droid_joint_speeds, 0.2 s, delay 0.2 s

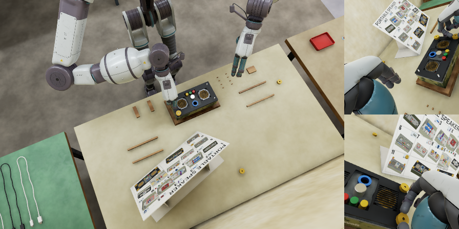R joints 35 41 -62 134 8 -100 81, 453 -97 77, 0 1 -100, 97 -24 0, 8, tips 22 38 133, 28 76 136, 9 56 78. L joints 14 66 -18 138 56 -66 17, 445 243 192, 1 1 -100, -81 58 0, 119, tips 21 14 152, 29 -129 154, 6 -130 155. Torso joints 568. Base. Camera 861 -262 1185, -29 12 -95, 41 91 -1

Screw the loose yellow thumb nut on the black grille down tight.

[0.00, 0.00, 0.00, 0.00, 0.00, 0.00, 0.00, 0.92, -0.008, -0.015, 0.005, -0.001, 0.015, 0.005, 0.000, 0.000, 0.000, 0.00, 0.00, 0.00, 0.00, 0.00, 0.00, 0.00, 0.00, 0.000, 0.000, 0.000, 0.000, 0.000, 0.000, 0.000, 0.000, 0.000, 0.000, 0.000, 0.000, 0.00]
